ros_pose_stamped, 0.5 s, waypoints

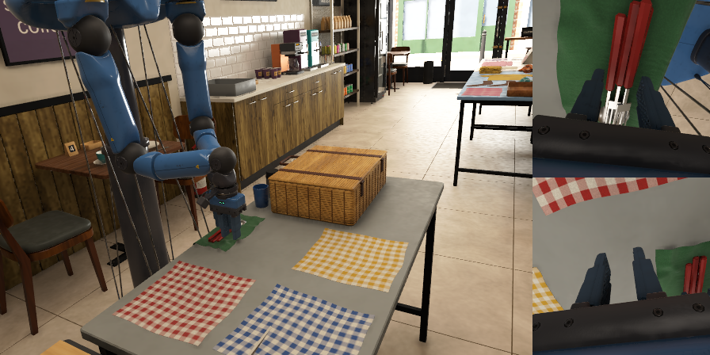R 464 -175 897, 0 0 -100, -100 1 0, 30. L 333 -28 835, 0 1 -100, -100 0 0, 42. Base. Camera 1115 -1030 1451, -49 80 -34, 87 49 -7
right_pose: {position: {x: 0.4639, y: -0.1753, z: 0.8968}, orientation: {x: 0.705, y: -0.710, z: -0.001, w: 0.002}}
right_gripper: {position: 0.0300}
left_pose: {position: {x: 0.3325, y: -0.0285, z: 0.8352}, orientation: {x: -0.706, y: 0.708, z: 0.000, w: 0.004}}
left_gripper: {position: 0.0417}
base: {forward: 0.0000, left: 0.0000, turn_left: 0.000}

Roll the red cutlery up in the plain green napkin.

right_pose: {position: {x: 0.4640, y: -0.1753, z: 0.8969}, orientation: {x: 0.704, y: -0.710, z: -0.001, w: 0.002}}
left_pose: {position: {x: 0.3536, y: 0.0243, z: 0.8865}, orientation: {x: -0.705, y: 0.708, z: 0.027, w: 0.032}}
left_gripper: {position: 0.0387}
base: {forward: 0.0000, left: -0.0002, turn_left: 0.000}
